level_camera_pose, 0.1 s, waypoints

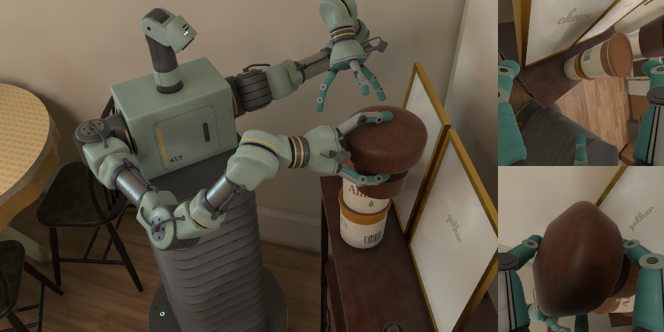R 185 681 783, 94 22 27, -21 97 -6, 110, tips 0 -68 147, 51 31 147, -53 32 147. L 199 793 1087, 12 70 -70, 11 -71 -69, 142, tips 0 95 138, 82 -48 138, -82 -47 139. Camera 2049, -6 67 74, 100 8 0
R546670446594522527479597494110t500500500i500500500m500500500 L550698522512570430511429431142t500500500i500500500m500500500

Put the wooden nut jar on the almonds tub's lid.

R546670466594522527479598494095t500528500i475477496m526476497 Li500500499m499500499
